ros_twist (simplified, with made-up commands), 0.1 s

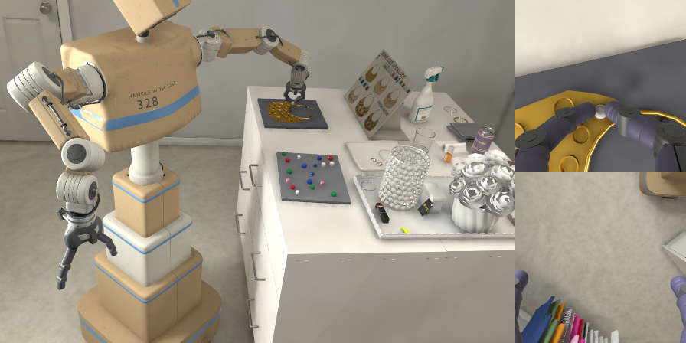R 405 -524 177, 0 0 -100, 0 100 0, 126, tips 0 -74 146, 0 74 147. L 72 851 41, -31 45 -84, 83 56 0, 7, tips 0 12 146, 0 -12 146. Base. Camera 1188 -994 1071, -47 68 -56, 78 62 9

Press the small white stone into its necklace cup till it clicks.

right_twist: {linear: {x: 0.000, y: 0.000, z: 0.000}, angular: {x: 0.00, y: 0.00, z: 0.00}}
right_gripper: {position: 0.126}
right_thumb: {thumb_x: 0.000, thumb_y: 0.000, thumb_z: 0.000}
right_index: {index_x: 0.000, index_y: 0.000, index_z: 0.000}
left_twist: {linear: {x: 0.001, y: 0.002, z: -0.033}, angular: {x: 0.00, y: 0.00, z: 0.00}}
left_gripper: {position: 0.000}
left_thumb: {thumb_x: 0.000, thumb_y: 0.000, thumb_z: 0.000}
left_index: {index_x: 0.000, index_y: 0.011, index_z: 0.000}
cmd_vel: {linear: {x: 0.000, y: 0.000}, angular: {z: 0.00}}
